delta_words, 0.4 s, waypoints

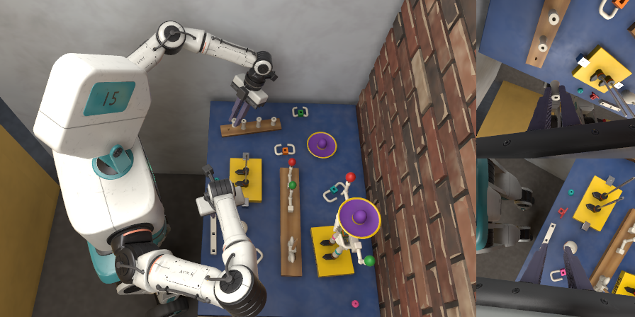R -43 1258 437, -5 99 15, 95 0 30, 34. L 3 1323 804, -34 89 -30, 66 0 -75, 16. Base. Camera 1474, 1 90 44, 100 -1 0

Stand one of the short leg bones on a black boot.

R right 0 L right 29 up 81 near 94 ccw 26 close 16
